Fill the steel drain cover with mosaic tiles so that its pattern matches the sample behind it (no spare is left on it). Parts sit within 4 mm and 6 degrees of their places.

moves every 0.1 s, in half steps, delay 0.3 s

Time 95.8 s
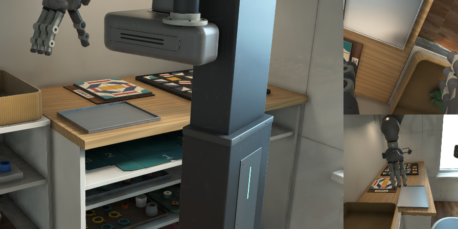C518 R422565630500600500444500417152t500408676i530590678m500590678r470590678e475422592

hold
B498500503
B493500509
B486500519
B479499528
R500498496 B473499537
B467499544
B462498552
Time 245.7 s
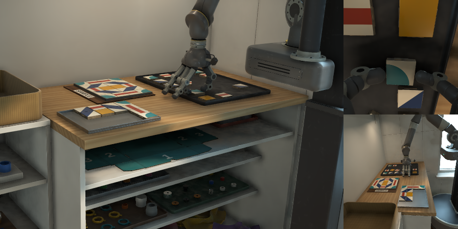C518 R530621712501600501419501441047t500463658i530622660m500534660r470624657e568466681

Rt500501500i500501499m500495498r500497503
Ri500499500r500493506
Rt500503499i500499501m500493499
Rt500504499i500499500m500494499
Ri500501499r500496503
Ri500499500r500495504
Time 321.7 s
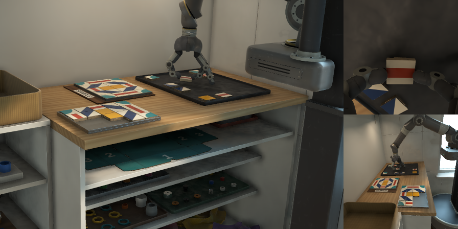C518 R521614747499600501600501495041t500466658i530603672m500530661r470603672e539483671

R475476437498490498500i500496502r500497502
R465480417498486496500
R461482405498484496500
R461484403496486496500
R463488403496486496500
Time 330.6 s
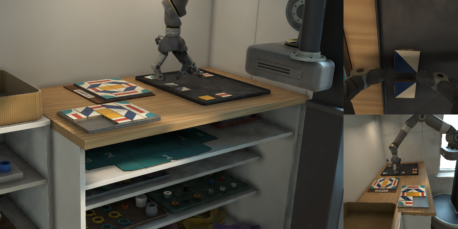C518 R506614732500600499581501559049t500463658i530625657m500535660r470623658e539479668

R500502500
hold
hold
hold
R500506500
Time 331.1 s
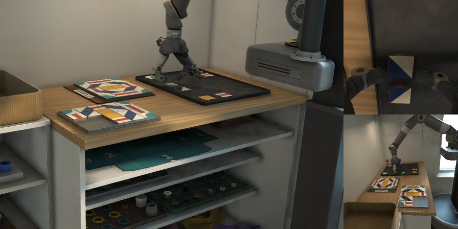C518 R506615734499600500581501559049t500463658i530625657m500535660r470623658e539480668

R500514500498500502500
R500518500
R502518500
R500514498500498500500
R500508500
R504504502
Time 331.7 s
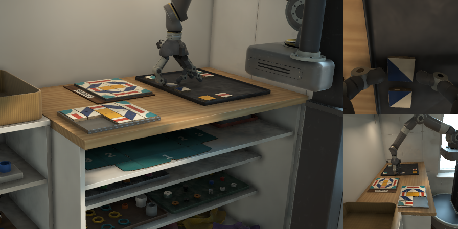C518 R506619734499600499581502559049t500463658i530625657m500535660r470623658e539482670

R509504505
R511504505
R509504507
hold
Rt500501500
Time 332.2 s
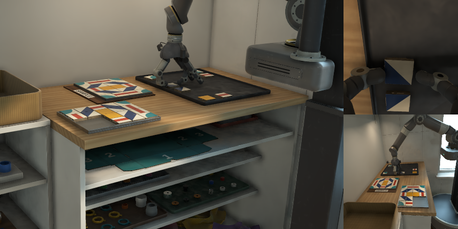C518 R508621735499600499580502560049t500463658i530625657m500535660r470623658e539483671

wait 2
Rt500500501m500495500
hold
Rm500495500
Rm500495500
Rm500495500
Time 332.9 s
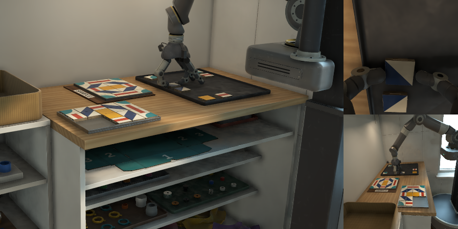C518 R508621735499600499580502560047t500463659i530625657m500533660r470623658e539483672

Rt500502499m500498499r500501499
Rt500504499i500496504m500496498r500499501
Ri500494505r500497503
Rt500504498i500494505m500496498r500496503
Ri500495504r500496503
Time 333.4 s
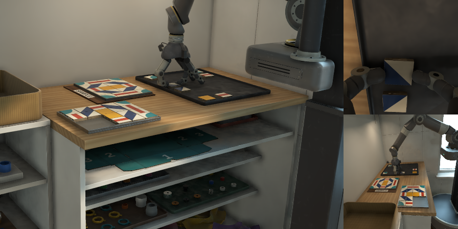C518 R508621735499600499580502560042t500463659i530624658m500529660r470623659e539483672

Ri500494504r500497502
Ri500495504m500496499r500495504
Ri500495504r500494504
hold
R500500498
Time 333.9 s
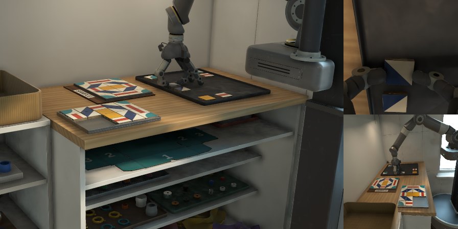C518 R508621735499600499580502560041t500464658i530616664m500529660r470617663e539483672

Ri500498501r500497502
R498498500
R498498500t500504499i500497502m500494498r500496503
R500496500i500494504r500494504
R500492500t500505498i500493505m500493497r500493505
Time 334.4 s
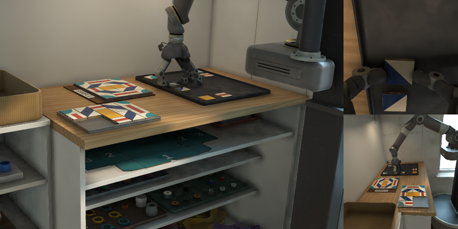C518 R508620735499600499580501560041t500464658i530614665m500529660r470614666e539483671

R500488500i500493504m500492497r500492505
R500484500t500506498i500494504m500491496r500493504
R500480500i500494503m500490496r500495503
R500476500i500493503m500489496r500494503
R498474496i500494503r500494503
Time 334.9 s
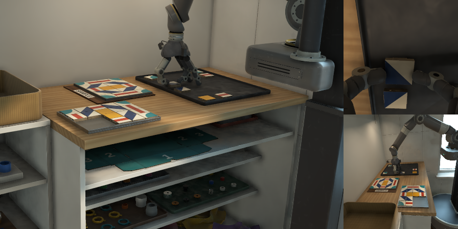C518 R508618735499600499580502560041t500464658i530606671m500529660r470605671e540481671

R495474489i500494503
R487474474r500496502
R479474457500500498500
R469476436502500496500
R461480419502500496500
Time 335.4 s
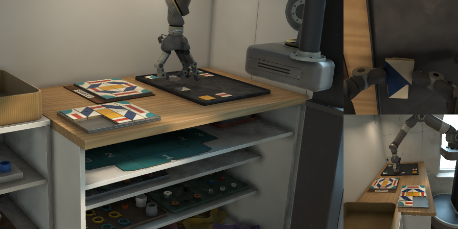C518 R507611732499600499580502560041t500464658i530597675m500528660r470598675e541476667

R456482408502500496500
R457486406
R455490406502498496500
R455494406i500498501r500498500
R455498404500500496500
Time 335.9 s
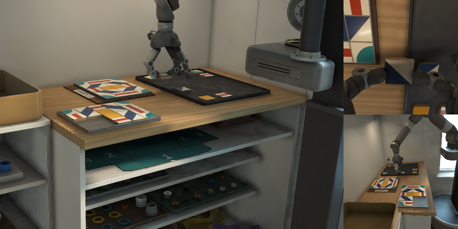C518 R496606710501600501580498560041t500464658i530596676m500528660r470596676e537469650

R457500404502500496500
R455502406
R455500406500498498500
R457502406500498496500
R455502406502498496500
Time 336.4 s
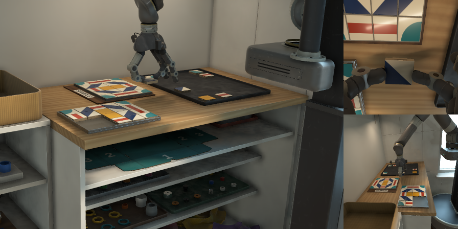C518 R483605684504600504580495560041t500464658i530595676m500528660r470594676e532468632

R455502406
R457504406502500498500e490512448
R456508408502500496500e488518450
R455510406
R455514404502498498500
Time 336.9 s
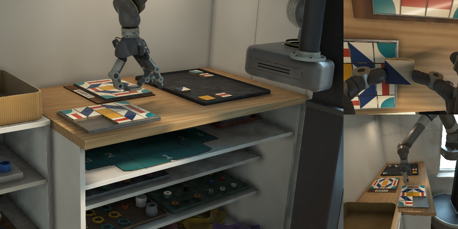C518 R471606658507600506579491561041t500464658i530594676m500528660r470594676e529471616

R455518406502498498500
R456520410502500498500
R461520417500500498500
R468520430500498498500
R474518445
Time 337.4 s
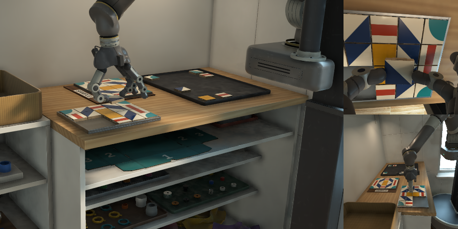C518 R458610632510599508578487561041t500464658i530594676m500528660r470594676e524480601

R482516462500500500500
R489514477
R493510487
R497506494
R500504498
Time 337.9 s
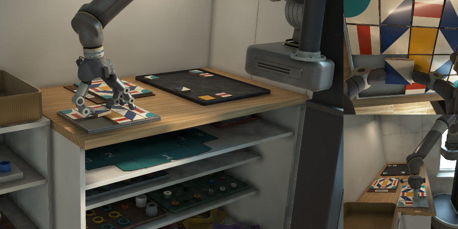C518 R452615618512599509578486561041t500464658i530594676m500528660r470594676e521488595

hold
hold
hold
R498500502
R496502504500500498500
R498506502
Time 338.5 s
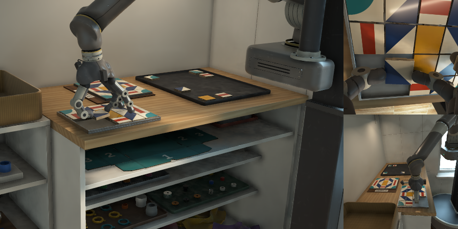C518 R452616617511599508578486561041t500464658i530594676m500528660r470594676e521488594

R500510502
R500510500
R500510500
R500506502
R501502506
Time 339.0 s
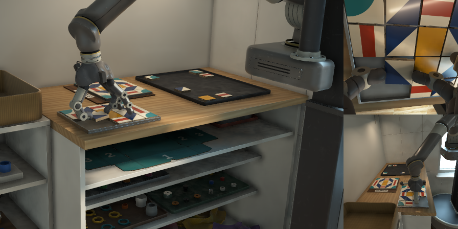C518 R451618618512599509578485561041t500464658i530594676m500528660r470594676e520491595

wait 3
Rt500503499m500495498
Rt500500499m500499500
Rt500499502m500502500
Rt500498504m500503500
Rt500499502
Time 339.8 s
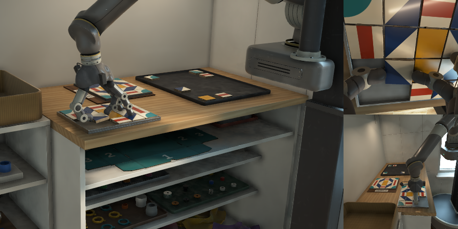C518 R451619618512599509578485561041t500464658i530595676m500528660r470594676e519491595

Rt500501499i500502499m500503500r500502499
Rt500502497i500505498r500504498
Rm500502500
R500498500i500504498
R500494500i500500499r500501500
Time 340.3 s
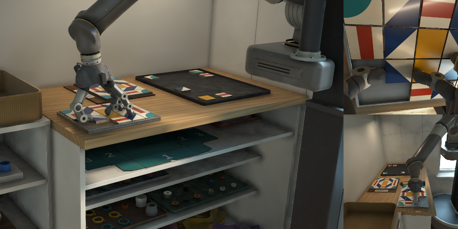C518 R451619619512599509578485561045t500463659i530597676m500532660r470596675e519491595

R500490500i500499500
R500488500i500505497m500502500r500506497
R504482504500498500500t500499500i500514492r500514492
R509476513500494500500i500516490r500516490
R519472528500488502500i500515490r500514491
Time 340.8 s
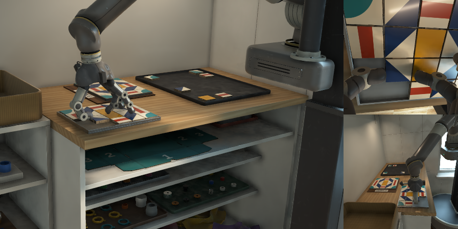C518 R451617619512599509578485561046t500464658i530600674m500533660r470599674e520490595

R531472546500480502500i500512492r500510493
R543474565498470502500i500509493r500508494
R554476585498462502500i500506495r500507495
R563480596496458502500r500505496
R567482599496458502500r500503498
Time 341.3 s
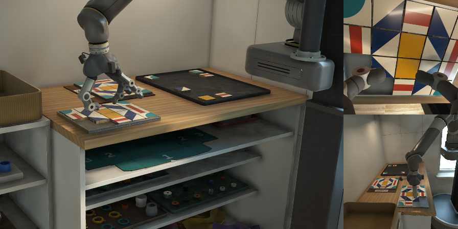C518 R456611626509599510569486571048t500463658i530620661m500535660r470618662e523482598

R565486598496458502500
R565492598496458502500r500503497
R565496598496458502500r500502498
R563496600496456500500r500502498
R563498600496456500500r500503497
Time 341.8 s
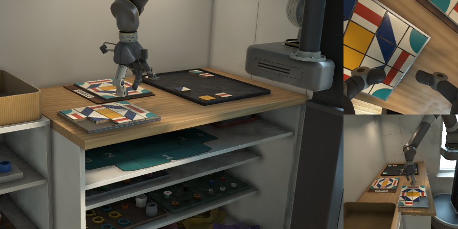C518 R475606656503600508532491594048t500463658i530624657m500535660r470623659e534465620

R563500598496458500500
R565504598496458500500
R565508598496458500500
R563512598496458500500
R563514598496456500500
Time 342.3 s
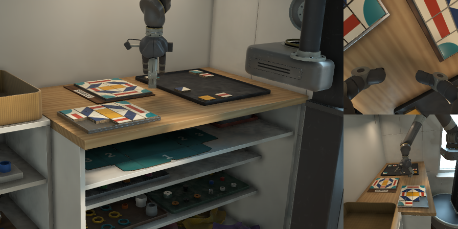C518 R493606683500600505490495599048t500463658i530624657m500535660r470622659e543460644

R561516596496458498500
R556518587496462498500
R548520574496468498500
R537518559498476498500
R525516541498484500500
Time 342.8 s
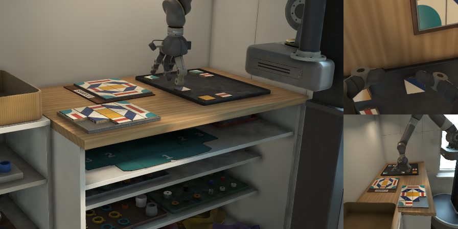C518 R510611709500600501452499588048t500463658i530624657m500535660r470622659e554463666

R517512526500488500500
R511510513
R503506506500498500500
R502504502
hold
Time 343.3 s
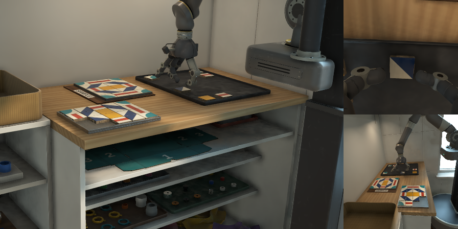C518 R517615719501600499439501579048t500463658i530624657m500535660r470622659e557468675

R500500500
hold
hold
R500508500
R500518502
R500522502502500500500
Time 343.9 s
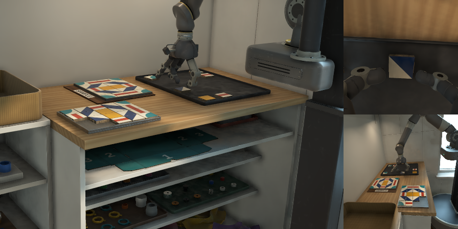C518 R517615720501600499439501579048t500463658i530624657m500535660r470622659e557468675

R500520502
R500516500
R500510500500498500500
R500504500
R500500500500500500500
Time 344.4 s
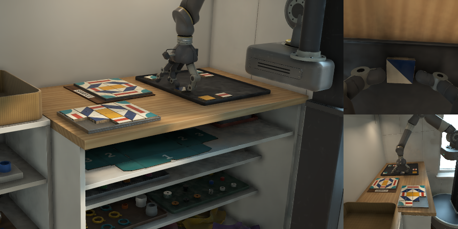C518 R517620720501600500439501579048t500463658i530624657m500535660r470622659e555471677

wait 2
Rt500504500m500495500r500502498
hold
Rm500495500
Rt500499500m500498499
Rt500501499i500496503m500494497r500501499
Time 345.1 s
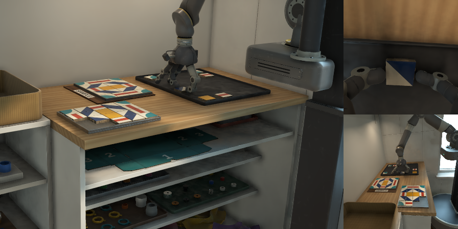C518 R517621720501600500438501579045t500464658i530624657m500533660r470622660e555472677

Rt500504498i500493506m500490496r500497503
Ri500492506m500492497r500493505
Rt500503498i500492506m500496499r500494505
Ri500492506r500495504
Ri500492505r500494504
Rt500505499i500492505m500493499r500498502
